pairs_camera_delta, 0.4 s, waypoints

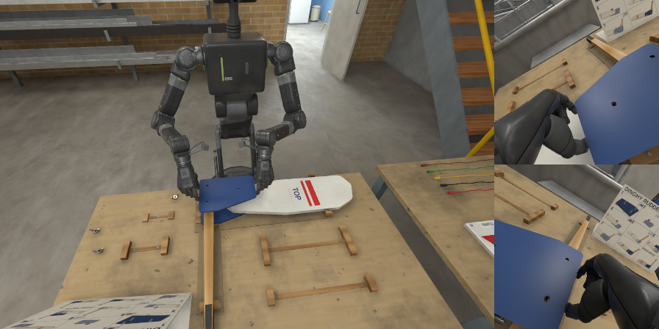R -213 123 964, 18 69 70, 12 70 -71, 32, tips 14 14 124, 15 79 125, 6 44 74, -10 40 66, -21 39 60. L 41 100 991, -19 72 67, -13 -70 71, 32, tips 14 -14 124, 15 -79 125, 6 -44 75, -10 -41 66, -21 -39 60. Base. Camera 863, 0 -71 -70

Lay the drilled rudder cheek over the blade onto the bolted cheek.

R: position x=+8 y=+1 z=+1 rotation rx=+0.3 ry=-0.1 rz=-1.7 grip=+1 thumb thumb_x=+15 thumb_y=-1 thumb_z=+0 index index_x=+2 index_y=+0 index_z=+0 middle middle_x=+0 middle_y=+0 middle_z=+1 ring ring_x=+0 ring_y=+0 ring_z=+0 little little_x=+0 little_y=+0 little_z=+0 | L: position x=-16 y=+0 z=-3 rotation rx=-0.2 ry=-0.5 rz=+1.0 grip=-1 thumb thumb_x=+17 thumb_y=-2 thumb_z=+0 index index_x=+2 index_y=+0 index_z=+0 middle middle_x=+0 middle_y=+0 middle_z=+0 ring ring_x=+0 ring_y=+0 ring_z=+0 little little_x=+0 little_y=+0 little_z=+0 | base forward=-1 left=+1 turn_left=+0.0
